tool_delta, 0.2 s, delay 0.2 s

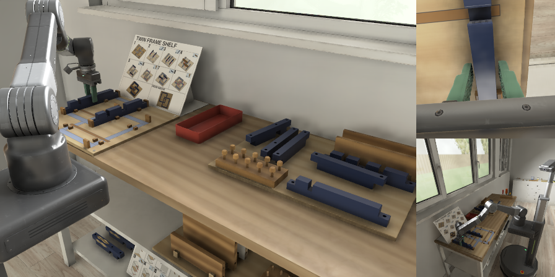R -511 566 1541, 0 100 0, -77 0 64, 34. Base. Camera 609, 0 44 90, 100 0 0

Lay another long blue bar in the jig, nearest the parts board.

R500498499 B500500500
